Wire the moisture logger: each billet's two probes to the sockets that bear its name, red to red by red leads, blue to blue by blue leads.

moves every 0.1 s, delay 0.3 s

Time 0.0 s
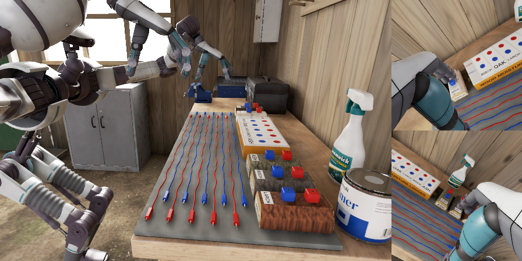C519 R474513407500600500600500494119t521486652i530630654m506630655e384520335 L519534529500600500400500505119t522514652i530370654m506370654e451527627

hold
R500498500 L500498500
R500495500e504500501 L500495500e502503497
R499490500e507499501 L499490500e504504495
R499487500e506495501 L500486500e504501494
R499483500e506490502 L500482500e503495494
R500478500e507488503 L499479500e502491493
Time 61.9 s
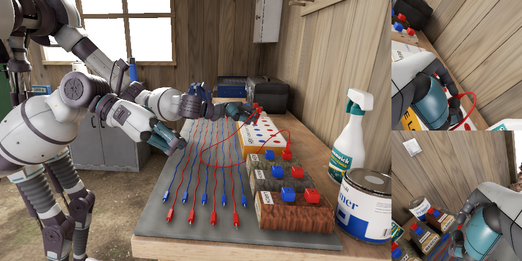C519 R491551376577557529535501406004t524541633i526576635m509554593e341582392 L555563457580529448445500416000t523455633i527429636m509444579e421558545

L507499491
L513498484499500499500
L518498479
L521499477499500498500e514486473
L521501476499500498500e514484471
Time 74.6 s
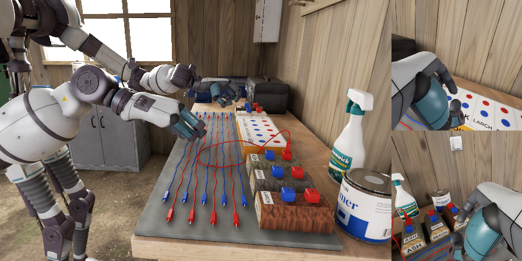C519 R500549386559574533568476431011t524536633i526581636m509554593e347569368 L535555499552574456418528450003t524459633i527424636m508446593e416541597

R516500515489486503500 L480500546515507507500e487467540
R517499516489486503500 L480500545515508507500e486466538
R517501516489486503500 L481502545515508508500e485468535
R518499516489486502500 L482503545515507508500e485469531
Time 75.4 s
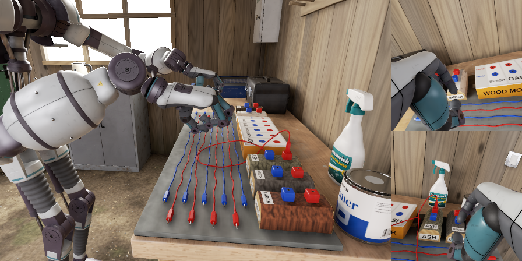C519 R513550398541588524590466472011t524536633i526581636m509554593e366552353 L518557536530594484406526479003t524459633i527424636m508446593e404514630

R519502518488486503500 L483512538515507507500
R519502518489487503500 L484513536515507507500
R519502518489487503500 L485515533515507507500
R520503519489486502500 L487518529514507506500
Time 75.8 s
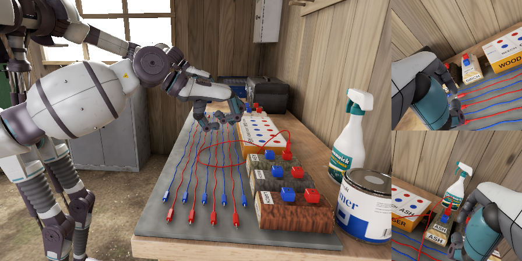C519 R521551405533593515594467498011t524536633i526581636m509554593e378544352 L509561554520598503402520494003t524459633i527424636m508446593e397505638

R520503520489486502500 L490523525511505505500
R520504519489486503500 L492525519508503504500
R520504519488486503500 L496521511
R520505519488487503500 L498515504
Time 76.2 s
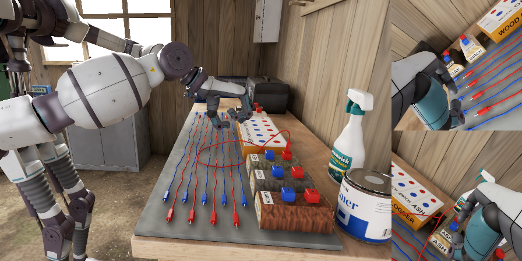C519 R530553414526596504593473526011t524536633i526581636m509554593e391538356 L502570569511597523401510508003t524459633i527424636m508446593e392502642

R520507520489487503500
R520508520489487503500 L500501500
R519508518490488502500 L500500500
R516508516492490502500
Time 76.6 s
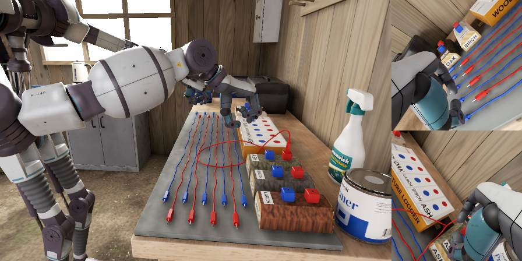C519 R539556422523597491586484548011t524536633i526581636m509554593e404532362 L502575571511596525401509509003t524459633i527424636m508446593e391503642

R512509512495495501500
R509507509
R504504504
hold
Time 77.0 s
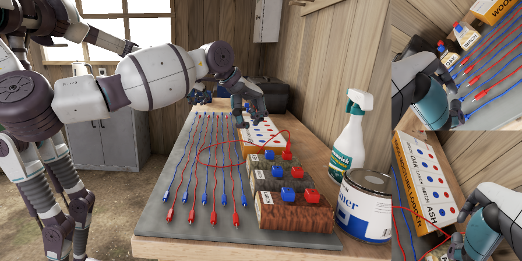C519 R546559429522596483580492559011t524536633i526581636m509554593e414528370 L502575571511596525401509509003t524459633i527424636m508446593e391503642

hold
hold
R500503503501500501500t500503500i500497500
R499508505503500503500t500502499i500499499m500500499
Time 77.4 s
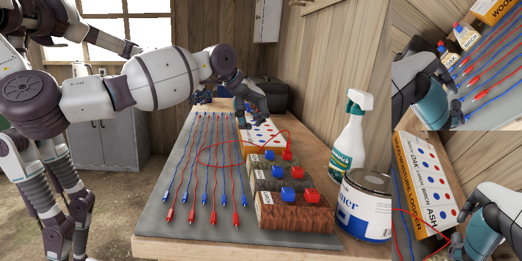C519 R546560429522596484581492559011t524536633i526581636m509554593e414529371 L501575571511596525401509509003t524459633i527424636m508446593e391503642

R498515508506499507500t500504499i500497499m500500497
R497521510508499511500t500502500i500497500m500500499
R498523508509500513500t500499500i500499500
R499522506509500512500t500501499i500497499m500500498
